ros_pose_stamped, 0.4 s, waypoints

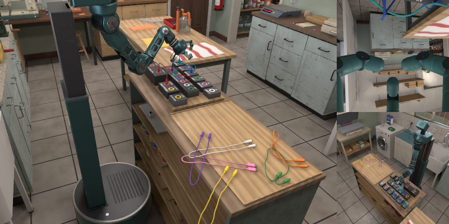R 636 169 1078, 81 27 -52, 1 88 47, 28, tips 0 -23 137, 19 11 137, -19 11 137. Base. Camera -180 -1329 1717, 34 77 -54, 92 -40 1
pose: {position: {x: 0.6358, y: 0.1687, z: 1.0781}, orientation: {x: 0.114, y: 0.864, z: 0.216, w: 0.441}}
gripper: {position: 0.0282}
thumb: {thumb_x: 0.0000, thumb_y: -0.0225, thumb_z: 0.1367}
index: {index_x: 0.0194, index_y: 0.0112, index_z: 0.1366}
middle: {middle_x: -0.0193, middle_y: 0.0112, middle_z: 0.1370}
base: {forward: 0.0000, left: 0.0000, turn_left: 0.000}

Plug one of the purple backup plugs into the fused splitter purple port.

pose: {position: {x: 0.6175, y: 0.0767, z: 1.0804}, orientation: {x: 0.318, y: 0.782, z: 0.325, w: 0.426}}
gripper: {position: 0.0283}
thumb: {thumb_x: 0.0000, thumb_y: -0.0225, thumb_z: 0.1366}
index: {index_x: 0.0195, index_y: 0.0111, index_z: 0.1365}
middle: {middle_x: -0.0192, middle_y: 0.0115, middle_z: 0.1369}
